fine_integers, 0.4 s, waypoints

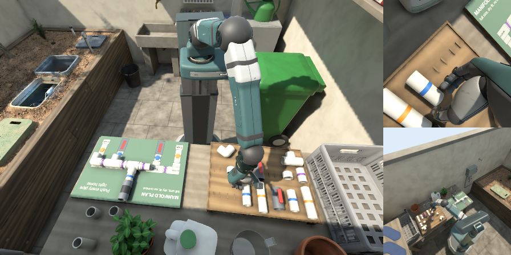R 625 160 1002, 8 59 -80, -12 -79 -60, 36, tips 15 21 124, 24 72 125, 7 73 125. Base. Camera 877 -56 1732, -61 0 -79, 2 100 -2
62474,15998,100226,-24917,1854,-558,3592,1516,2135,12419,2375,7202,12536,670,7252,12480,0,0,0

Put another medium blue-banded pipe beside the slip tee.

63049,16354,96898,-24907,1894,-654,3633,1517,2055,12437,2375,7214,12537,672,7275,12484,3,0,0
